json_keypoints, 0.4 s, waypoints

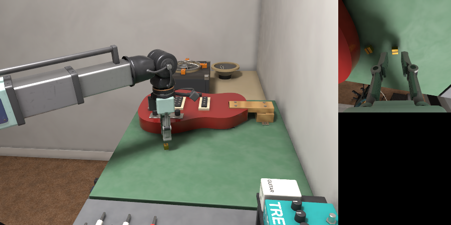R 479 -548 57, 0 0 -100, -95 -31 0, 26. Base. Camera -322 -708 526, 88 16 -44, 16 -99 -5
{"arm": {"points": [479.4, -548.2, 176.6, 501.3, -541.1, 56.6, 457.4, -555.7, 56.7]}, "base": [0.0, 0.0, 0.000]}

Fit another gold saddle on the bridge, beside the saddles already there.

{"arm": {"points": [478.0, -548.0, 142.2, 499.7, -540.1, 22.2, 456.3, -556.3, 22.2]}}
